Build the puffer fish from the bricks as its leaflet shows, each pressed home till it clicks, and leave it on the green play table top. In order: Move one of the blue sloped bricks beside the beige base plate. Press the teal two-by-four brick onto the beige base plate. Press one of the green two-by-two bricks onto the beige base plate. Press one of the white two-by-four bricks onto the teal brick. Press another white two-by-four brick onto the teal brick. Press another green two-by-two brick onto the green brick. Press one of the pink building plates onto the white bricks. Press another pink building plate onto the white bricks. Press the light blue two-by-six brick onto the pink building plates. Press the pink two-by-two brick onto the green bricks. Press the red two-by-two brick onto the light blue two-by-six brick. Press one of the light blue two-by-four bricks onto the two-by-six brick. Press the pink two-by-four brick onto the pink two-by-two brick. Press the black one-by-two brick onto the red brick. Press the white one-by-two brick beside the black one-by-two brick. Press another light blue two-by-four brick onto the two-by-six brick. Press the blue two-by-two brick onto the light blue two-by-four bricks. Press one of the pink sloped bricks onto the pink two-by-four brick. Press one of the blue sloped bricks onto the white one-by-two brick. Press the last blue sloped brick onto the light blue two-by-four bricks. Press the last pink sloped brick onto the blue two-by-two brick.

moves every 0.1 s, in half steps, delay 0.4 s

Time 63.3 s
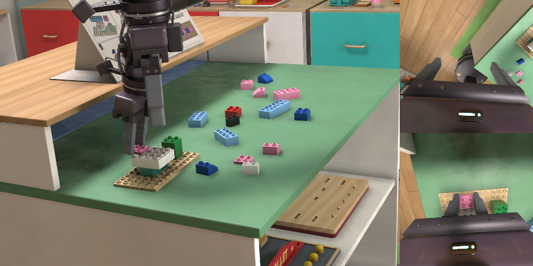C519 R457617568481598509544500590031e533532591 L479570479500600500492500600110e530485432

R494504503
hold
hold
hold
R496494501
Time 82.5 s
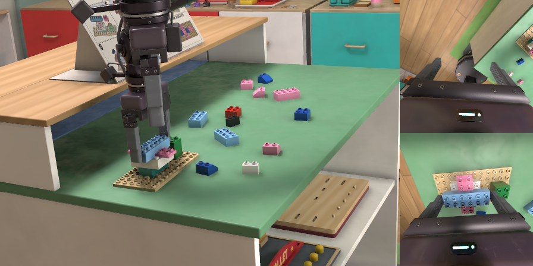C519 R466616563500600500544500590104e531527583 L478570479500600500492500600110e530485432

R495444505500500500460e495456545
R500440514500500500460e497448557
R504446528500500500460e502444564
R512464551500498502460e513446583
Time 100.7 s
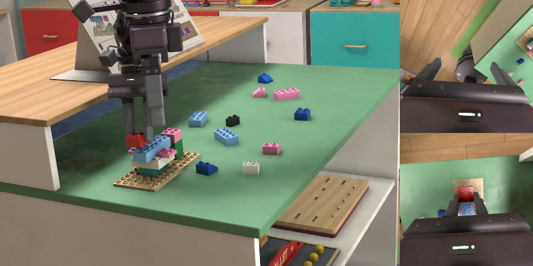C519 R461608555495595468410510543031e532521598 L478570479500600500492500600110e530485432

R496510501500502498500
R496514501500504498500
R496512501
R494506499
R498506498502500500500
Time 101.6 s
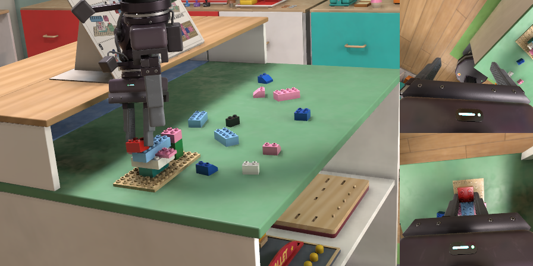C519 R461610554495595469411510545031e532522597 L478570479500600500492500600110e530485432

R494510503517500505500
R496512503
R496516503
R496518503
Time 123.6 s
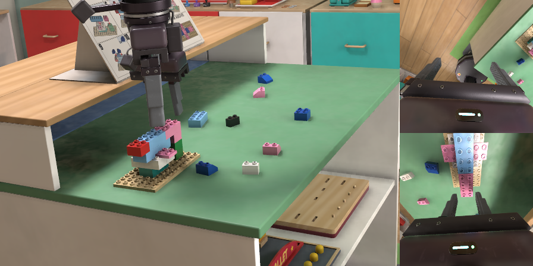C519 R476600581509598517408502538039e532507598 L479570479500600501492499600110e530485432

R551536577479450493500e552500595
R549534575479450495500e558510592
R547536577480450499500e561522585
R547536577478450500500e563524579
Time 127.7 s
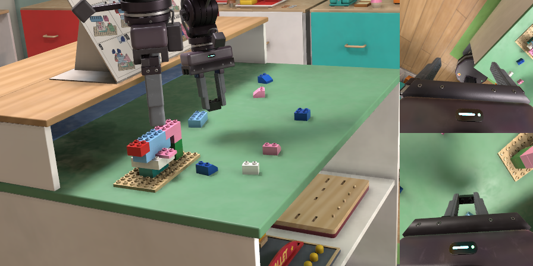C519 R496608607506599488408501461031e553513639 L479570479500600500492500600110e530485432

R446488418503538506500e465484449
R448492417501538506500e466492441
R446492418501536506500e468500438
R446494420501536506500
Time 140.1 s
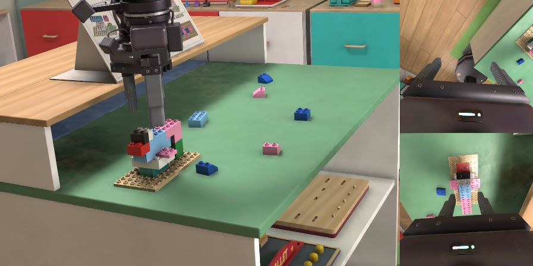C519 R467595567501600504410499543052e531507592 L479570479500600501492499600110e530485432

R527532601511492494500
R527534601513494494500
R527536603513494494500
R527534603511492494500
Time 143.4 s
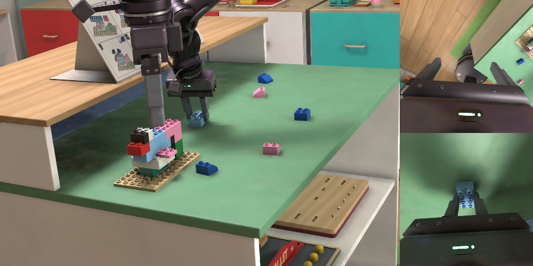C519 R488624639509594533403500525030e541519623 L478570479500600500492500600110e530485432

R479474434478426491500e516472522
R477478431479418493500e518476523
R479480431479416495500
R478480429482414499500e515476518
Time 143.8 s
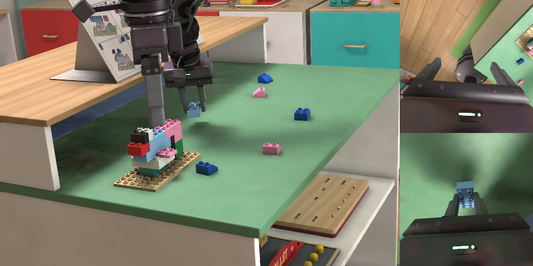C519 R486617632505596526400507496030e542511626 L479570479500600500492500600110e530485432

R478480429484414503500e515482518
R476478429485414507500
R477478431485414508500
R479478431488414512500
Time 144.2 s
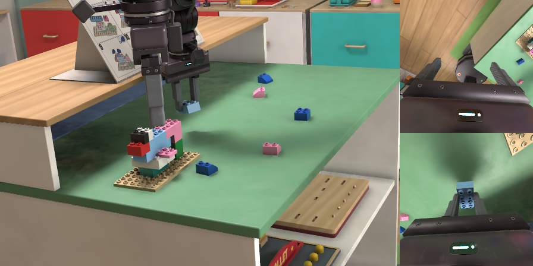C519 R482611616498599512423505437030e544507628 L479570479500600500492500600110e530485432

R478478429490414516500
R478478429493414519500e510488511
R478478429494416523500
R479478431494418525500
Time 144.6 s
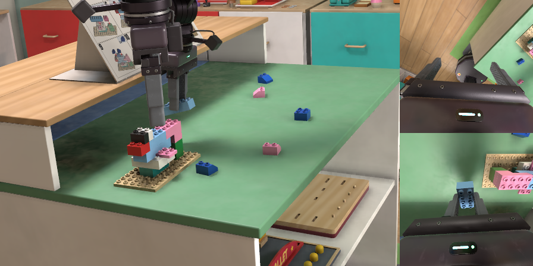C519 R477605600489599496479494402030e545503628 L479570479500600500492500600110e530485432

R479476431496420527500
R479480433499426531500
R481494444501440528500
R487510456500454522500
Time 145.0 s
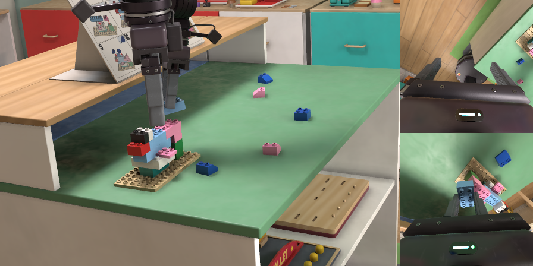C519 R473599583480596481545491411030e545501628 L478570479500600500492500600110e530485432

R490526473498470514500e499518504
R494536487499486508500e499524506
R495532497e501516506
R496522501500498500500e503510508
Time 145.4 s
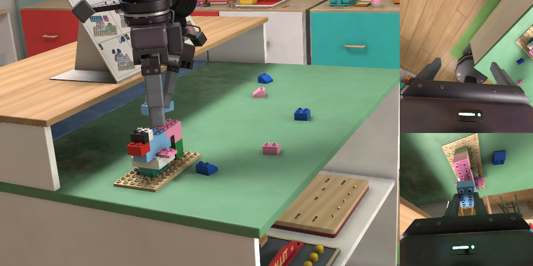C519 R469596569474591469584505445030e544500626 L479570479500600500492500600110e530485432

R498514500e503504506
Re505496507
hold
hold
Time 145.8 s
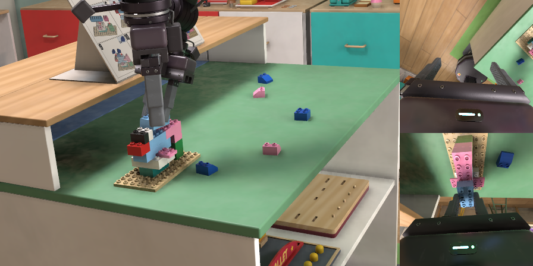C519 R469602566472590465589510455030e543505625 L478570479500600500492500600110e530485432

R498502502502500500500
R500502502
R500506502502500498500
R498508502
R496508499
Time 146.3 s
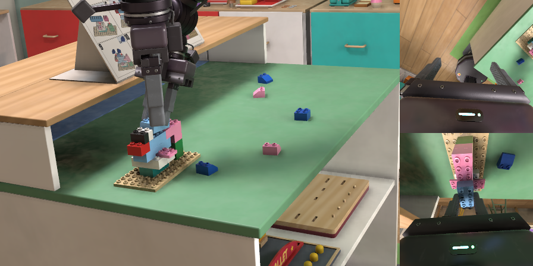C519 R469603566473590466589510455030e543505625 L479570479500600500492500600110e530485432

R493506497
R494506501
R493506505501500496500
R492508503503500491500
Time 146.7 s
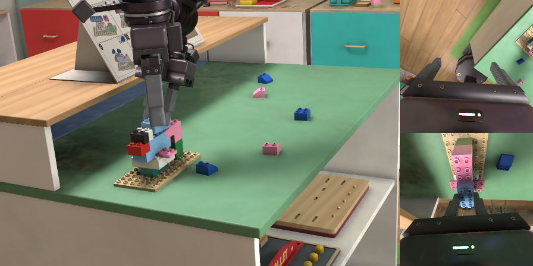C519 R469603566473590467589510455030e542505624 L479570479500600500492500600110e530485432

R494510499504500489500
R496510499504500487500
R496514501506500485500
R498524500504500489500
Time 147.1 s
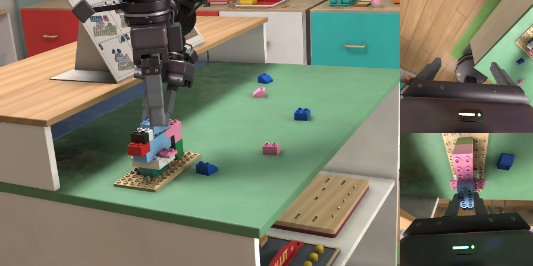C519 R468603566475591467589508455030e541505622 L479570479500600500492500600110e530485432

R498534502
R498536502
hold
hold
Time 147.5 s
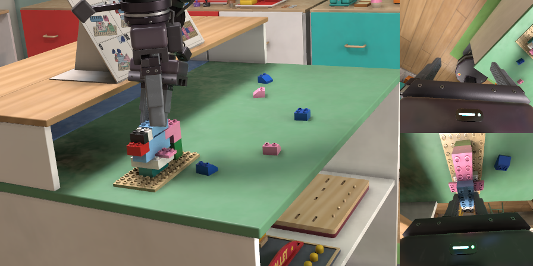C519 R468604566485594471590501455030e538505616 L479570479500600500492500600110e530485432

hold
R500518502502500498510
R500508502
R500504502
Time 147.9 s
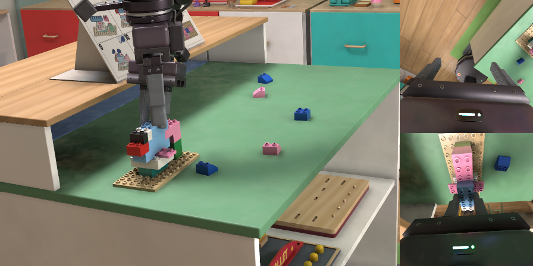C519 R467605566485594471590501455030e537506615 L479570479499600500492500600110e530485432

hold
hold
R498502500
R496492503
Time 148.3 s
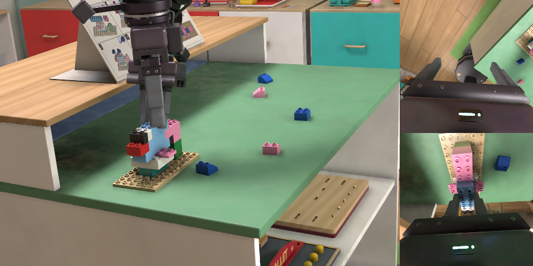C519 R467605566485594471590500456030e538506616 L478570479500600500492500600110e530485432

R498482502500502498500
R505472507500504498500
R513466516499506496511
R529474528499514492500
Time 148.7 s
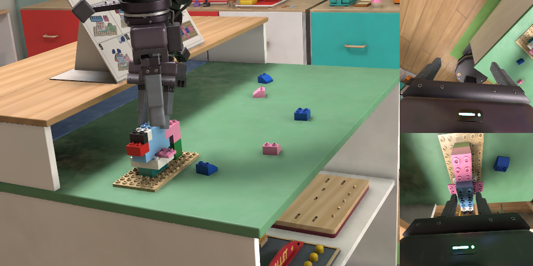C519 R468604566485595471590500456040e538505616 L479570479500600500492500600110e530485432

R547488541500522486500
R563506553501530482500
R573520561503536481500
R575526565503538481500e548498561
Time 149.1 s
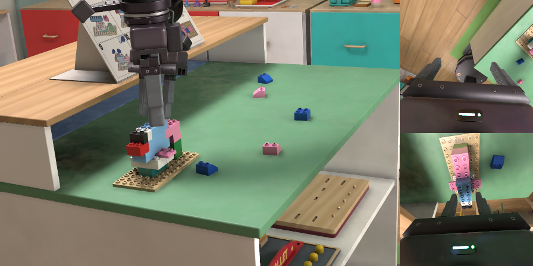C519 R470597568486595472587498451040e541501621 L478570479500600500492499600110e530485432

R577526564503538479500e549494555
R577526564503538479500e551500552
R577526564505540481500e555510554
R577526564507540481500e560524555
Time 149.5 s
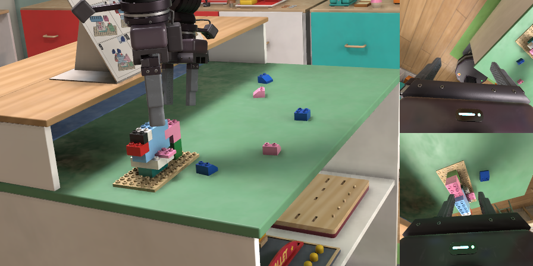C519 R486598580492597476572489432051e550500633 L478570479500600500492499600110e530485432

R577526564507540481500
R577526564507540483500
R577526562507540483500
R577526564507540483500
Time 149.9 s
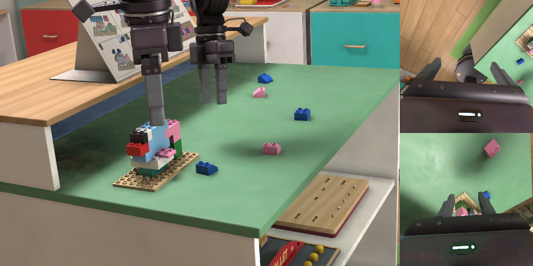C519 R504603594499598480545482413051e561503644 L479570479500600500492499600110e530485432

R575526565510540484500e573524535
R575526563512540484500e574528533
R577524562512540484500e576518528
R575526561512538486500
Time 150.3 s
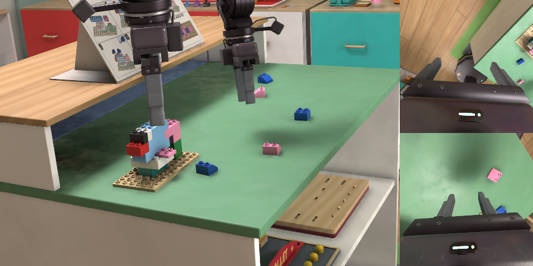C519 R522608609507598484514483402051e574507653 L479570480500600500492500600110e530485432

R568528558510534486500
R556528546508528489500
R540528534507520493500
R524524520505510495500
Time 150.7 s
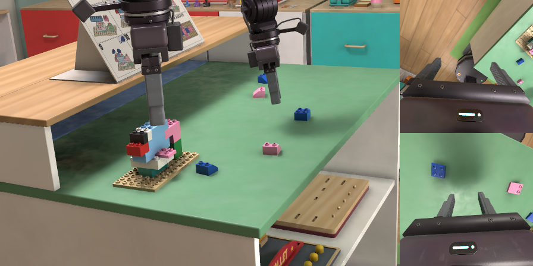C519 R539613623514598489481492402051e588511658 L479570480500600500492500600110e530485432

R508518509504504497500
hold
hold
R498504498
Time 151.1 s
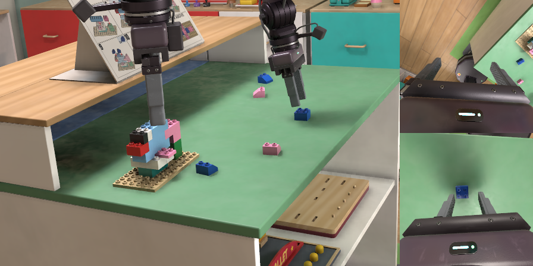C519 R551619632519598491462499407051e595514659 L479570480500600500492500600110e530485432

hold
R498506500
R498520500500502500500
R500534498
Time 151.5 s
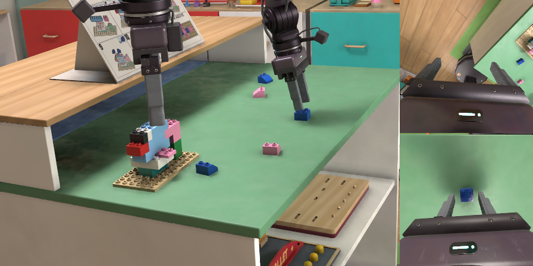C519 R552620633519598492461500408051e594514659 L479570480500600500492500600110e530485432

R500532498500502500500e506514501
R498522500500502500460e510514500
R496512501500500500460e512510502
R498506500500500500460e512504502
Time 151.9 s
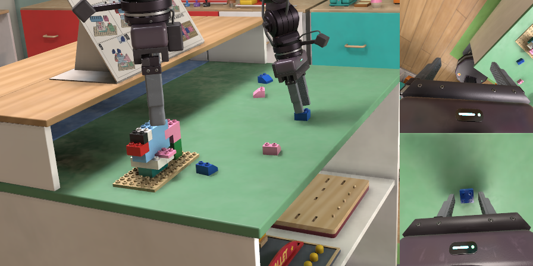C519 R552624633519598492460500408051e593515659 L479570480500600500492500600110e530485432

Re519500503
hold
R498502498500500500461
hold
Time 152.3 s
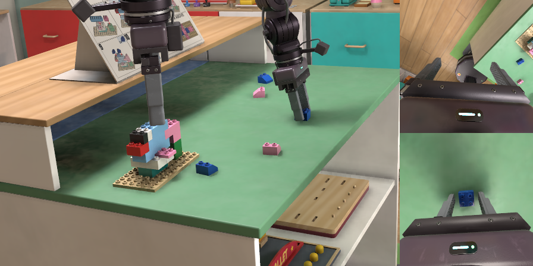C519 R552627633519598492460500408051e592517659 L479570480500600500492500600110e530485432

hold
R498500500
R498492498
R493484497500502500500
R482472487502508500500
